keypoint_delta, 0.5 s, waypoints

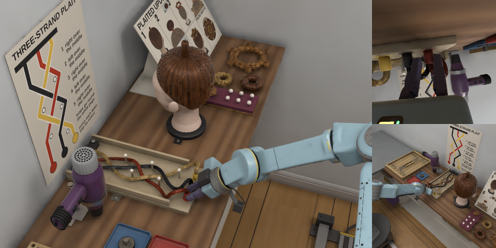R 2 1019 793, -73 68 7, -10 0 -100, 20. Camera 1056, -1 69 72, 100 1 0

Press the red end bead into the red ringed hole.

R556429489525523514521523480
